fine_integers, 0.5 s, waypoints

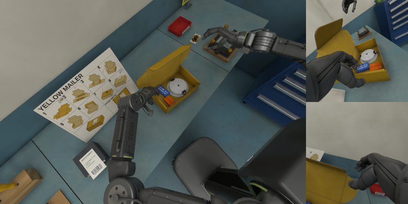R 548 -186 299, 46 53 -71, 86 -7 51, 36, tips 12 15 105, 18 63 105, 3 63 105, -10 64 102, -23 66 92. L 533 123 140, -10 -21 -97, -43 89 -15, 36, tips 12 -15 104, 18 -63 105, 3 -64 106, -11 -64 102, -23 -66 92. Base. Camera 298 289 800, 32 -21 -93, -60 -80 -3
54846,-18595,29921,-19512,-21295,-11911,3621,1233,1462,10457,1796,6343,10519,324,6343,10523,-1048,6437,10180,-2323,6620,9209,53250,12279,14021,6507,-29101,2760,3598,1216,-1483,10443,1808,-6332,10530,308,-6351,10551,-1073,-6412,10167,-2300,-6562,9185,0,0,0

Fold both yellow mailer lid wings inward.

59211,-24421,25921,-19394,-17600,-9284,3663,1230,1475,10458,1801,6350,10517,329,6295,10542,-1045,6445,10177,-2324,6616,9211,54570,15671,16521,11263,-25924,3375,3675,1228,-1415,10441,1809,-6430,10545,312,-6388,10567,-1070,-6431,10171,-2299,-6580,9184,-16,17,-1
